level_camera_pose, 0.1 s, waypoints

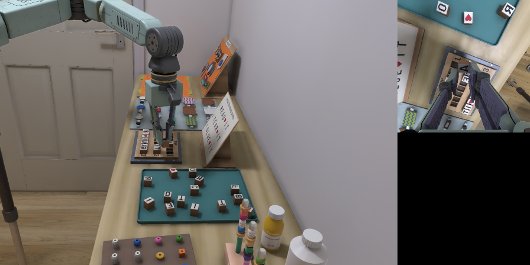R -69 416 818, 1 100 -1, -90 0 -44, 18. Base. Camera 493, 3 44 90, 100 -6 0
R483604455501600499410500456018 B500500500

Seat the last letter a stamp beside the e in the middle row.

R479606464500600500402500481010
